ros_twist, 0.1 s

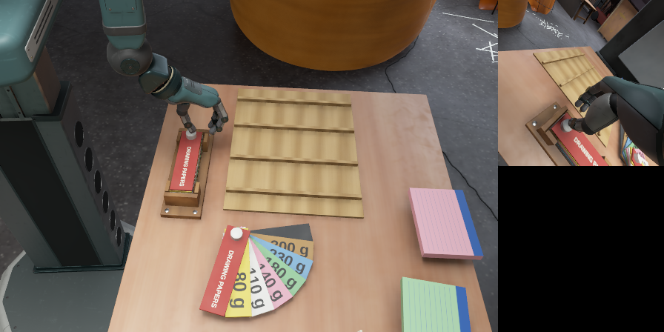R -15 431 897, 0 -1 -100, -13 99 -1, 26, tips 15 27 124, 21 68 125, 4 68 126. Base. Camera 680 491 1583, -65 4 -76, 5 100 1

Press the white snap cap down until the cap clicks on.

twist: {linear: {x: 0.000, y: 0.000, z: 0.000}, angular: {x: 0.00, y: 0.00, z: 0.00}}
gripper: {position: 0.027}
thumb: {thumb_x: 0.000, thumb_y: 0.000, thumb_z: 0.000}
index: {index_x: 0.000, index_y: 0.000, index_z: 0.000}
middle: {middle_x: 0.000, middle_y: 0.000, middle_z: 0.000}
cmd_vel: {linear: {x: 0.000, y: 0.000}, angular: {z: 0.00}}
